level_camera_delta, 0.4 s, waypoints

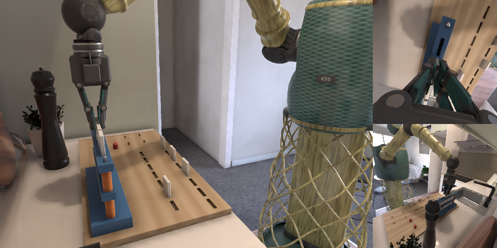R -211 169 575, 0 100 0, 92 0 38, 7. Base. Camera 381, 0 30 95, 100 0 0

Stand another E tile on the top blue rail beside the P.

R500504500500500500493 B500500500
